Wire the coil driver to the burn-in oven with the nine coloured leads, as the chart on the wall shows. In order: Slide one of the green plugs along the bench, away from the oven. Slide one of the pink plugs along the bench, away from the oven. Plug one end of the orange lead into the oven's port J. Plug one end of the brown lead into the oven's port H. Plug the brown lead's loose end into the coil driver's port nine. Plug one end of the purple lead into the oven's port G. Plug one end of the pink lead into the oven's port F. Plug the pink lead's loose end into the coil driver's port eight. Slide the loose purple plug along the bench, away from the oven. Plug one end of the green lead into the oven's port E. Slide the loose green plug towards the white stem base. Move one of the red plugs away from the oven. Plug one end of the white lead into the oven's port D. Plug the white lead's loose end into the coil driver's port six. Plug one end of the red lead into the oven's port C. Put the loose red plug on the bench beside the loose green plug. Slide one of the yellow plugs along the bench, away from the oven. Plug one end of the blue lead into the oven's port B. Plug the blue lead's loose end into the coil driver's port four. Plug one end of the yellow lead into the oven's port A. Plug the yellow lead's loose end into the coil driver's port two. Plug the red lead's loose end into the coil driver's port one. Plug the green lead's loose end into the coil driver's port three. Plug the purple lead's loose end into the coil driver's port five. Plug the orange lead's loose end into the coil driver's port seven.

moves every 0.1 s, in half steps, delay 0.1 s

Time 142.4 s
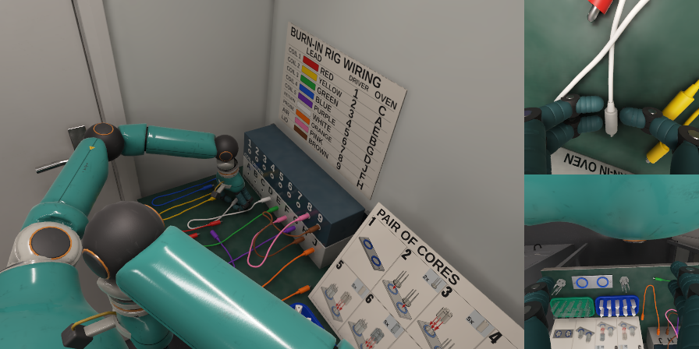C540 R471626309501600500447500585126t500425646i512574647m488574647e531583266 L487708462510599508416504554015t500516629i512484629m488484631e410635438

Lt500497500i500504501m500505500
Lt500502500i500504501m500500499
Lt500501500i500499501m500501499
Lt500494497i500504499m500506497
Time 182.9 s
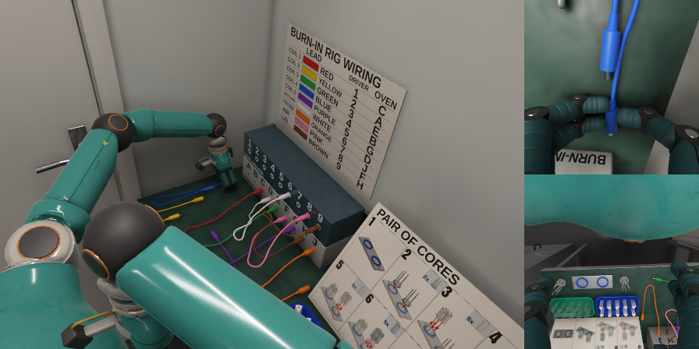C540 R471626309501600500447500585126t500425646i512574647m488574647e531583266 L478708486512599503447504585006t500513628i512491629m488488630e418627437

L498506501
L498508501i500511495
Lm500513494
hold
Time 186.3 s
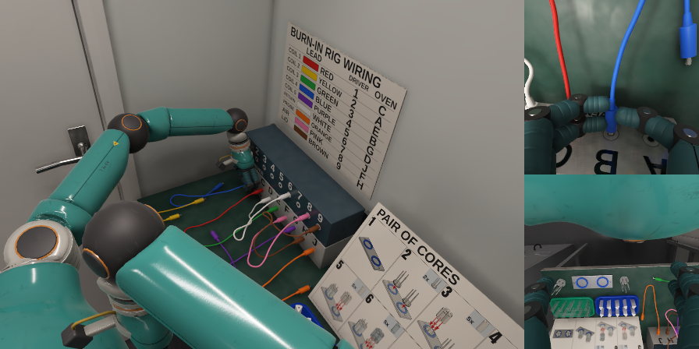C540 R471626309501600500447500585126t500425646i512574647m488574647e531583266 L497699475518598494450514585005t500512629i512491630m488489630e428626435

L514498510
L517498511
L519498512
L517498511
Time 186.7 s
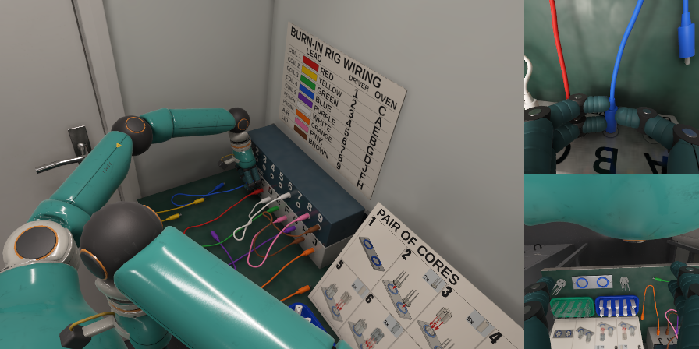C540 R470626308501600500447500585126t500425646i512574647m488574647e531583266 L498699475517598494450514585005t500511629i512491630m488489631e430627435

L514498510
hold
L509498507
L506498504
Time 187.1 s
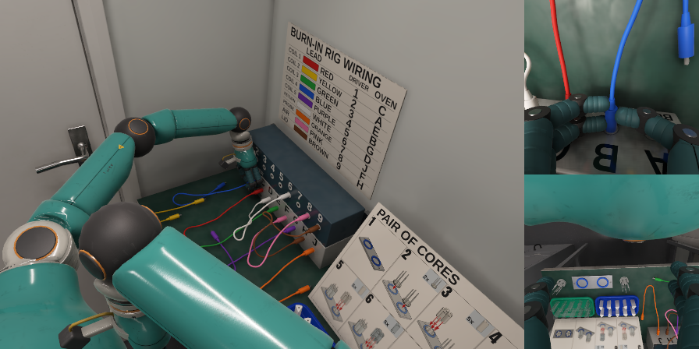C540 R470626308501600501447500585126t500425646i512574647m488574647e531583266 L499699476517598494450514585005t500511628i512491630m488489630e431628434

L503498501
L500498500
L500500500
hold
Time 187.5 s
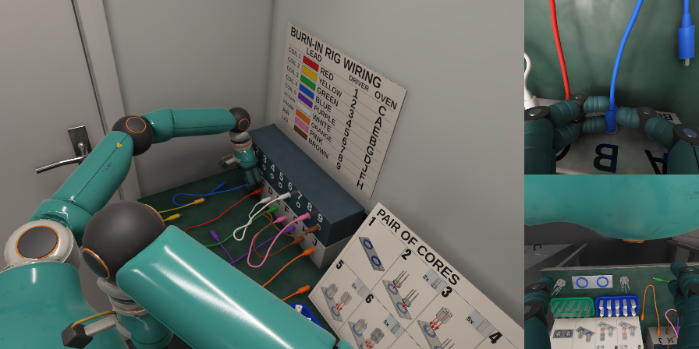C540 R471626309501600500447500585126t500425646i512574647m488574647e531583266 L499699476518598494450514586005t500512629i512491630m488489631e430627435

hold
L500500500
Lt500492494i500506496m500508495
Lt500501499i500498499m500500498
Lt500506501i500493501m500495500
Lt500506501i500492501m500494500
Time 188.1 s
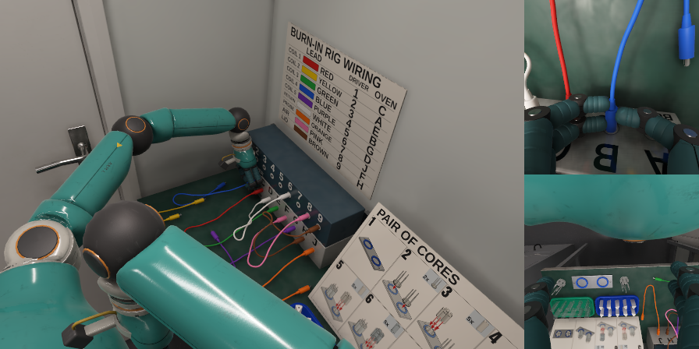C540 R471626309501600500447500585126t500425646i512574647m488574647e531583266 L499699476518598494450514585006t500512629i512490630m488489630e429627435

Lt500506501
Lt500502500i500497500
hold
L498494501t500499500m500501500
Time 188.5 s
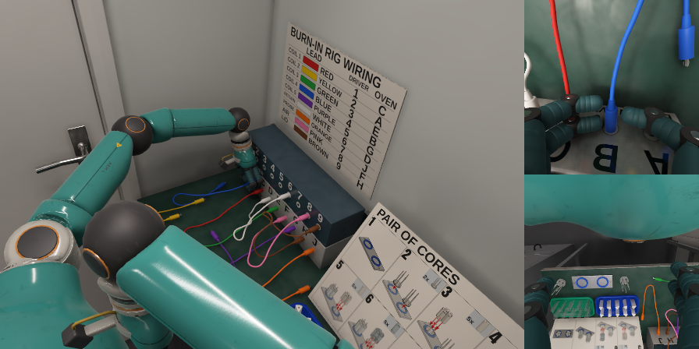C540 R471626309501600500447500585126t500425646i512574647m488574647e531583266 L499699476518598494450514585019t500519629i512483631m488483630e429627435

L494476500m500501500
L483466500502494499500i500501500
L453480505505480502500
L427500510507470506500e431472504
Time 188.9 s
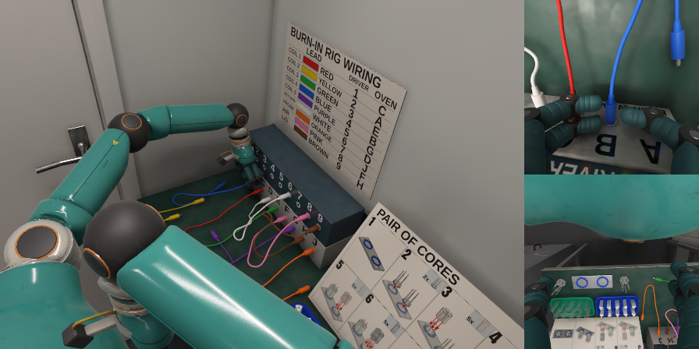C540 R471626309501600500447500585126t500425646i512574647m488574647e531583266 L497695476518598495448514585017t500518629i512483630m488484630e426624435

L415510513507464506500e429476503
L419510511507466506500
L435508509505474507500
L458506507502482506500
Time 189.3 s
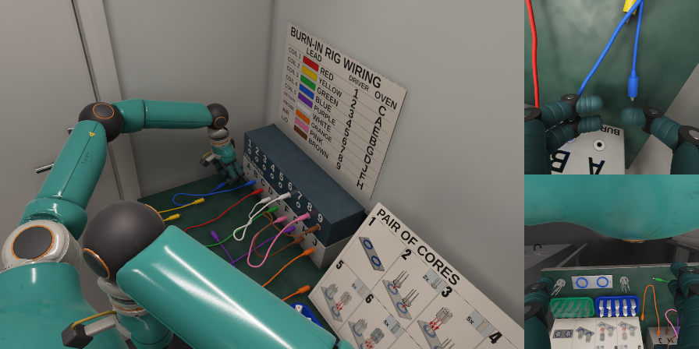C540 R471626309501600500447500585126t500425646i512574647m488574647e531583266 L480695478514599505429506570017t500518629i512484630m488484630e411620436

L480504503
hold
L500500500500500500500
hold
L500506500
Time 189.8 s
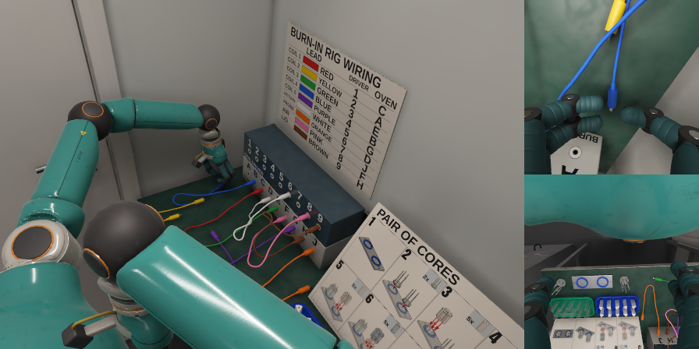C540 R471626309501600500447500585126t500425646i512574647m488574647e531583266 L474696479511599507423504564017t500518629i512484630m488484630e407619436

L503522501
L505538502501502502500
L506540504
L503536503
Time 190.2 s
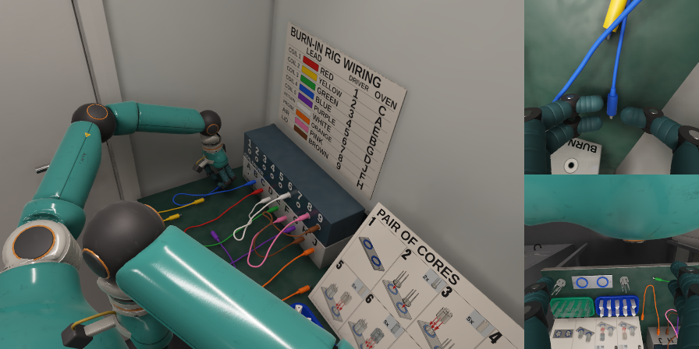C540 R471626309501600500447500585126t500425646i512574647m488574647e531583266 L475702480510599507424503564017t500518629i512484630m488484630e408621436

L500530500
L499524498
L500514500
hold
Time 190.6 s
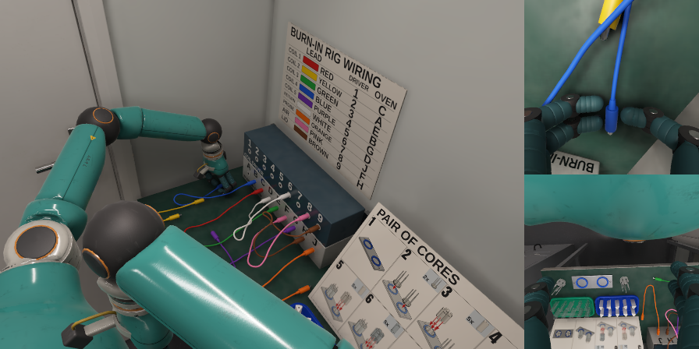C540 R471626309501600500447500585126t500425646i512574647m488574647e531583266 L475708480510599507424503564017t500518629i512484630m488484630e410623437

Li500499501
hold
Lt500496500i500504501m500505500
L500504500
